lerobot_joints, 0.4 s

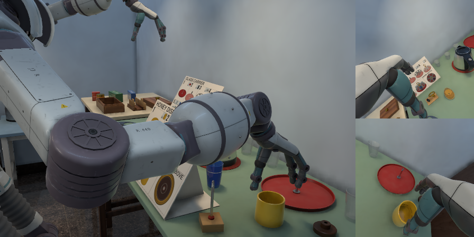R joints 62 55 -47 98 44 -62 36, 772 -362 123, -1 0 -100, 100 0 -1, 112, tips 22 -8 153, 30 124 155, 6 124 154. L joints 37 94 4 121 85 -75 32, 567 469 498, 0 0 -100, -100 0 0, 119, tips 21 14 152, 30 -130 154, 6 -130 154. Torso joints 498. Base. Camera 274 -1059 534, 27 92 -27, 96 -28 2
{"right_j1.pos": 62.0, "right_j2.pos": 55.1, "right_j3.pos": -47.4, "right_j4.pos": 97.6, "right_j5.pos": 44.1, "right_j6.pos": -62.3, "right_j7.pos": 36.2, "right_grip.pos": 94, "right_thumb_x.pos": 21.6, "right_thumb_y.pos": -7.9, "right_thumb_z.pos": 153.1, "right_index_x.pos": 29.9, "right_index_y.pos": 124.1, "right_index_z.pos": 154.7, "right_middle_x.pos": 5.8, "right_middle_y.pos": 124.1, "right_middle_z.pos": 154.5, "left_j1.pos": 37.4, "left_j2.pos": 93.8, "left_j3.pos": 4.4, "left_j4.pos": 121.0, "left_j5.pos": 84.7, "left_j6.pos": -74.5, "left_j7.pos": 32.5, "left_grip.pos": 100, "left_thumb_x.pos": 21.4, "left_thumb_y.pos": 13.5, "left_thumb_z.pos": 151.9, "left_index_x.pos": 29.9, "left_index_y.pos": -129.6, "left_index_z.pos": 153.6, "left_middle_x.pos": 5.7, "left_middle_y.pos": -130.1, "left_middle_z.pos": 154.5, "t1.pos": 497.6, "forward.pos": 0.0, "left.pos": 0.0, "turn_left.pos": 0.0}

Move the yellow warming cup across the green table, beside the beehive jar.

{"right_j1.pos": 61.1, "right_j2.pos": 54.7, "right_j3.pos": -47.6, "right_j4.pos": 96.9, "right_j5.pos": 43.1, "right_j6.pos": -61.1, "right_j7.pos": 36.3, "right_grip.pos": 94, "right_thumb_x.pos": 21.6, "right_thumb_y.pos": -8.0, "right_thumb_z.pos": 153.1, "right_index_x.pos": 29.9, "right_index_y.pos": 124.2, "right_index_z.pos": 154.7, "right_middle_x.pos": 5.8, "right_middle_y.pos": 123.9, "right_middle_z.pos": 154.5, "left_j1.pos": 37.3, "left_j2.pos": 93.9, "left_j3.pos": 4.4, "left_j4.pos": 121.0, "left_j5.pos": 84.8, "left_j6.pos": -74.4, "left_j7.pos": 32.5, "left_grip.pos": 100, "left_thumb_x.pos": 21.4, "left_thumb_y.pos": 13.5, "left_thumb_z.pos": 151.9, "left_index_x.pos": 29.9, "left_index_y.pos": -129.6, "left_index_z.pos": 153.6, "left_middle_x.pos": 5.7, "left_middle_y.pos": -130.1, "left_middle_z.pos": 154.5, "t1.pos": 497.6, "forward.pos": -0.1, "left.pos": 0.0, "turn_left.pos": 0.0}
